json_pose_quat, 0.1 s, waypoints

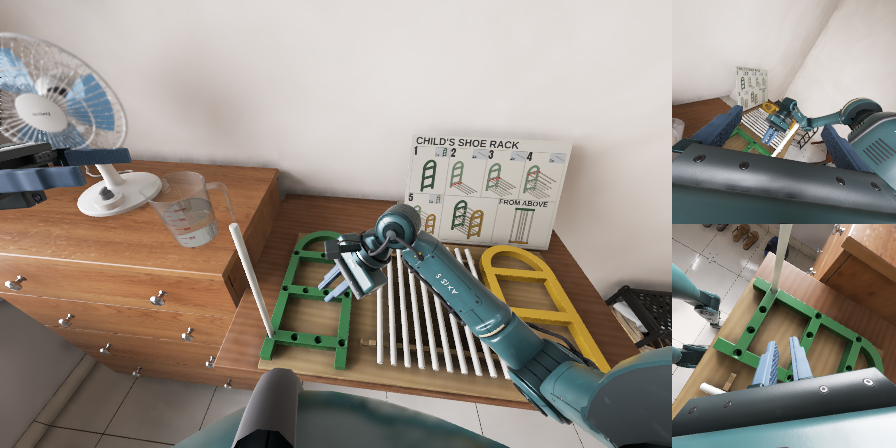R 418 -58 118, 8 55 -83, 89 33 30, 17. L 463 224 410, 6 -100 -7, -95 -8 29, 110. Base. Camera 111 -15 582, 73 -14 -67, -19 -98 0
{"right": {"position": [0.418, -0.058, 0.118], "rotation": [0.121, -0.513, -0.807, -0.266], "gripper": 0.017}, "left": {"position": [0.463, 0.224, 0.410], "rotation": [0.536, 0.599, -0.419, 0.422], "gripper": 0.110}, "base": [0.000, 0.000, 0.000]}

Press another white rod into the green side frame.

{"right": {"position": [0.438, -0.093, 0.115], "rotation": [0.061, -0.459, -0.860, -0.215]}, "base": [-0.001, 0.000, 0.000]}
